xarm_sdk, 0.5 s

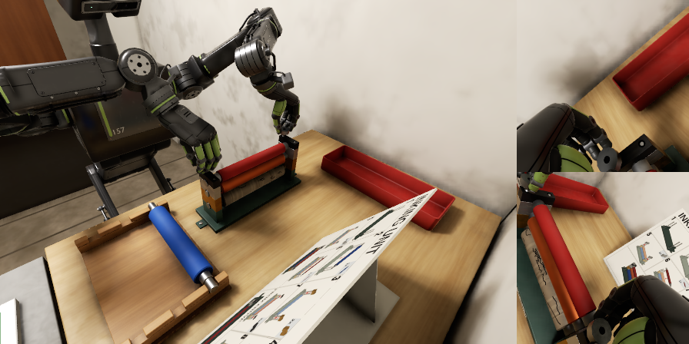R 429 36 988, 0 -1 -100, 83 56 -1, 20, tips 15 31 124, 22 68 126, 4 65 125, -12 60 122, -28 62 109. L 434 305 992, 0 0 -100, -8 -100 0, 20, tips 16 -31 124, 21 -68 126, 3 -64 125, -12 -61 122, -28 -63 109. Base. Camera 867 -193 1321, -59 55 -60, 67 75 3
right.set_servo_cartesian([429.3, 35.9, 988.0, -179.4, 0.5, 123.8])
right.set_gripper_position(181)
right.move_thumb(14.9, 31.1, 123.6)
right.move_index(21.9, 67.9, 125.7)
right.move_middle(3.8, 65.1, 125.1)
right.move_ring(-12.2, 60.4, 121.9)
right.move_little(-28.0, 62.3, 109.0)
left.set_servo_cartesian([433.7, 305.3, 992.3, 180.0, 0.1, -4.5])
left.set_gripper_position(181)
left.move_thumb(16.0, -30.7, 123.9)
left.move_index(21.4, -68.0, 125.9)
left.move_middle(3.3, -64.3, 125.1)
left.move_ring(-12.2, -61.2, 121.8)
left.move_little(-28.0, -62.8, 109.4)
base.move(0.0, 0.0, 0.0)

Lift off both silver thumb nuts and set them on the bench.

right.set_servo_cartesian([429.7, 36.3, 994.6, -179.9, 0.1, 144.5])
right.set_gripper_position(53)
right.move_thumb(17.4, 46.2, 118.1)
right.move_index(20.4, 54.0, 121.5)
right.move_middle(4.6, 60.2, 123.1)
right.move_ring(-12.2, 60.3, 121.9)
right.move_little(-28.0, 62.2, 109.1)
left.set_servo_cartesian([437.3, 305.0, 995.9, 180.5, 0.4, 16.7])
left.set_gripper_position(49)
left.move_thumb(19.2, -55.0, 114.2)
left.move_index(20.2, -51.3, 120.5)
left.move_middle(3.9, -58.6, 122.4)
left.move_ring(-12.2, -61.1, 121.8)
left.move_little(-28.0, -62.7, 109.4)
base.move(-0.1, 0.1, 0.0)
